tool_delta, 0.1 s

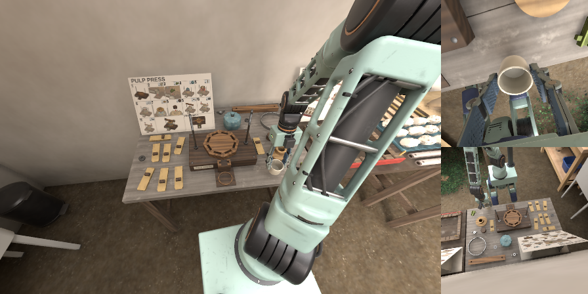R 241 577 375, 3 98 -19, 99 0 13, 56. Base. Camera 668, 0 78 63, 100 0 0

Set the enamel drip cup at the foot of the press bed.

R493443499501498499490
